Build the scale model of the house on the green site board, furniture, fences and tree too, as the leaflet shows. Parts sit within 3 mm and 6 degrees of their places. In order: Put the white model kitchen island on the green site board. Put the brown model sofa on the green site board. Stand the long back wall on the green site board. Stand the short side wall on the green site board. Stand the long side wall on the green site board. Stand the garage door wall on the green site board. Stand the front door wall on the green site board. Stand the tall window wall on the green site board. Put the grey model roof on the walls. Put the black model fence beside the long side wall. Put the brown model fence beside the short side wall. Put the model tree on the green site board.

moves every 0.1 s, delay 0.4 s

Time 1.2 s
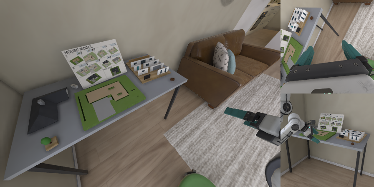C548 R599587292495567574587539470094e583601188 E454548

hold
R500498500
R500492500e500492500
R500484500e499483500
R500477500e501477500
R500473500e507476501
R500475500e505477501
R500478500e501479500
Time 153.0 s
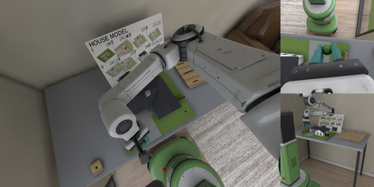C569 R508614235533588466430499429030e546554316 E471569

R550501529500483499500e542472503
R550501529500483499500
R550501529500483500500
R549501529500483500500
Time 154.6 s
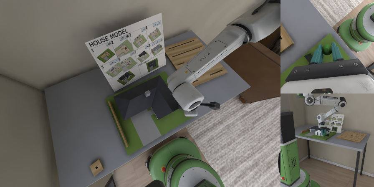C569 R568626270548588496494499400030e591526315 E471569

hold
R500501501
R500502501501500500500
R500503501
R500503500
R500505500
R500506500
R500506500
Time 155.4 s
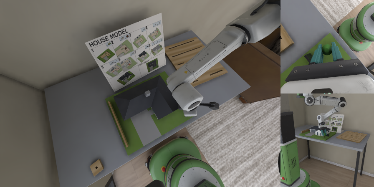C569 R568627270548588497494500400030e591527315 E471569

R500505500
hold
hold
R500501500500500500513
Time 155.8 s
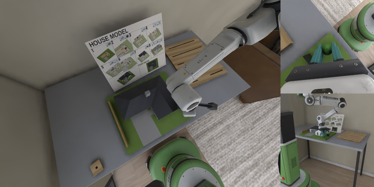C569 R568629270548588497494500400030e591529315 E471569

hold
R500500500
R500500500
hold
hold
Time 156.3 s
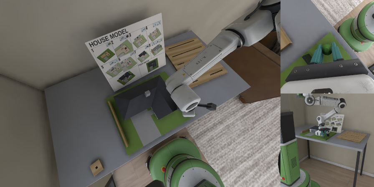C569 R568630270548588497494500400030e590529315 E471569

hold
hold
hold
hold
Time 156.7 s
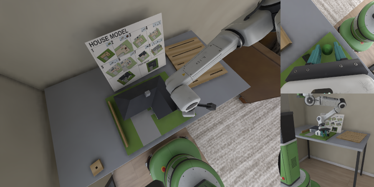C569 R568630270548588497494500400043e590529315 E471569

hold
R500491500e504493500
R500480500500500500537e506485499
R500467500
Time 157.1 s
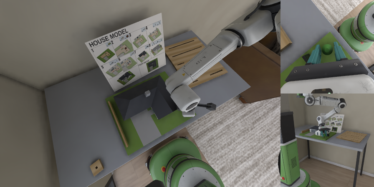C569 R568630270548588497494500400043e590529315 E471569

R499457500
R495453500e500458498
R487455500e495463499
R471465501
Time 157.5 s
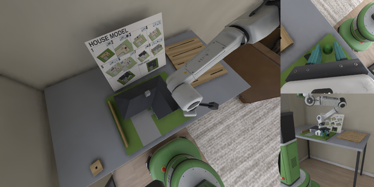C569 R568624270548588497494500400043e592522315 E471569

R455477502
R446485502
R448489502
R467493501
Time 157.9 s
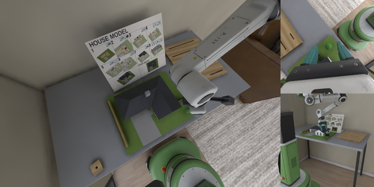C569 R564605270548588497494500400072e588508315 E471569

R488498500
hold
R500500500
hold
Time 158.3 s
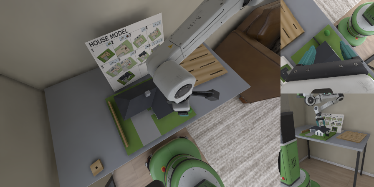C569 R543599272548588497494500400080e570509320 E471569

hold
hold
hold
hold
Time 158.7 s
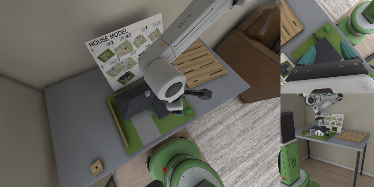C569 R542598272548588497494500400080e569509320 E471569

hold
hold
hold
hold
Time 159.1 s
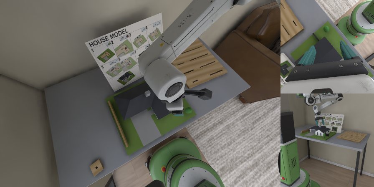C569 R542598272548588497494500400080e569509320 E471569

hold
hold
hold
hold
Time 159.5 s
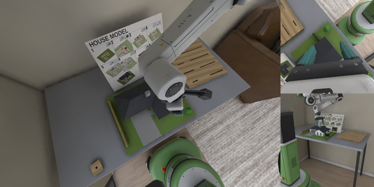C569 R542598272548588497494500400080e569509320 E471569

done
